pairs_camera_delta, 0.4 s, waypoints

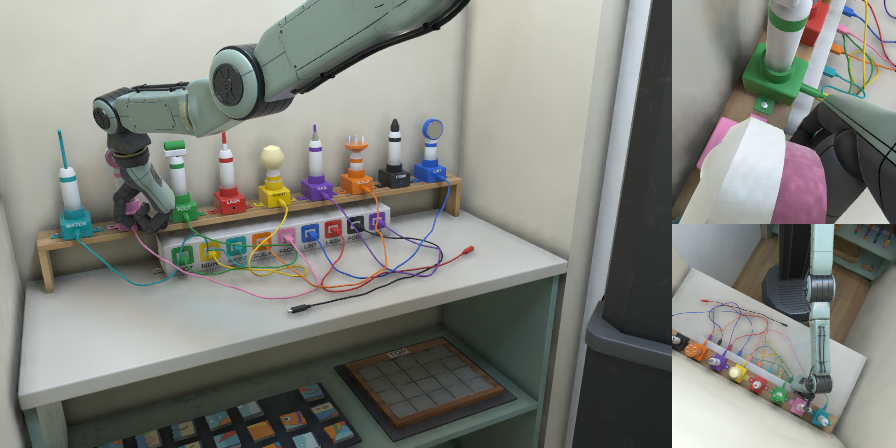R -412 13 1197, -54 77 34, 82 37 44, 0, tips 20 44 128, 25 66 131, 8 55 76, -14 52 67. Base. Camera 533, -2 -94 -35

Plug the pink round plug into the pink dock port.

position x=+0 y=-1 z=+1 rotation rx=+0.0 ry=+0.0 rz=+0.1 thumb thumb_x=+1 thumb_y=-1 thumb_z=+0 index index_x=+1 index_y=+0 index_z=+0 middle middle_x=+0 middle_y=+0 middle_z=-1 ring ring_x=+0 ring_y=+0 ring_z=+0 | base forward=+0 left=+0 turn_left=-0.1
